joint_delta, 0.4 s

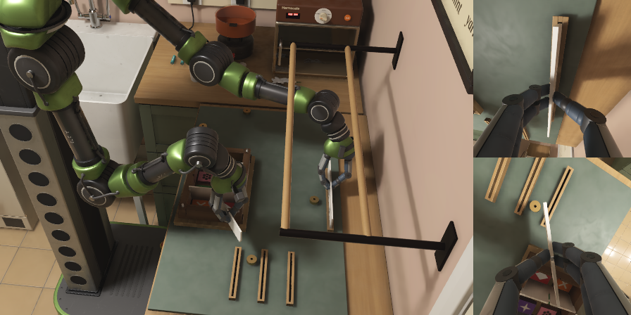R joints 9 2 129 18 -99 144, 473 -273 118, -1 -15 -99, -85 -52 8, 0, tips 0 -9 144, 12 5 146, -12 6 146. L joints -19 50 40 6 -51 -157, 748 -71 53, -11 -34 -93, 99 -3 -10, 0, tips 0 7 145, 12 -7 147, -12 -7 146. Torso joints 660. Base. Camera 575 -1070 1091, -7 72 -69, 99 11 1

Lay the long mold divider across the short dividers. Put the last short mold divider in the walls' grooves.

R372472564616418361500t500523487i500481490m500480490 L500500500501501500500t500474484i500523488m500520489 B500500500
